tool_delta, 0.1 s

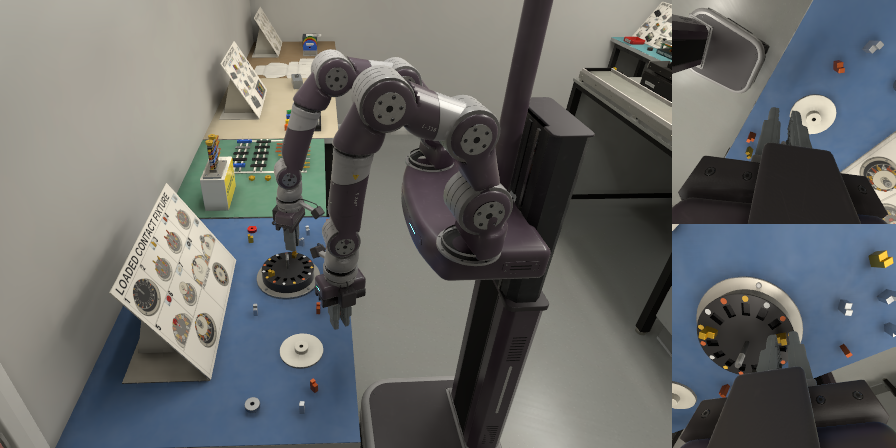R -122 802 1083, 0 100 0, 30 0 95, 14. L 9 756 744, -1 100 0, -92 0 -39, 14. Base. Camera 877, 0 56 83, 100 0 0

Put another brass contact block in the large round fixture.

R540515489500500526508 L500500500 B500500500
